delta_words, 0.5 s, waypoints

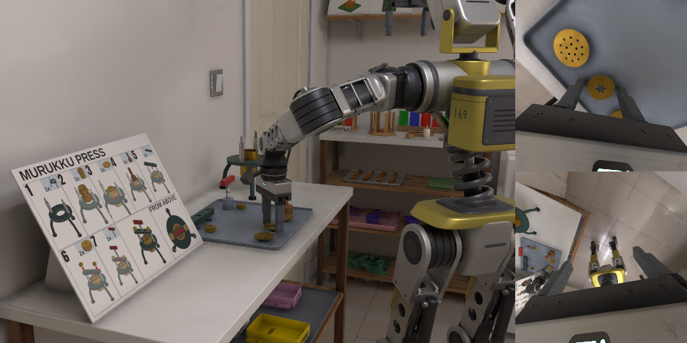R 454 -18 1741, 0 100 0, 96 0 29, 110. L 39 462 1351, 0 100 0, -42 0 91, 62. Base. Camera 486, 0 23 97, 100 0 0

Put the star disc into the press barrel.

L right 0 close 25 B500500500
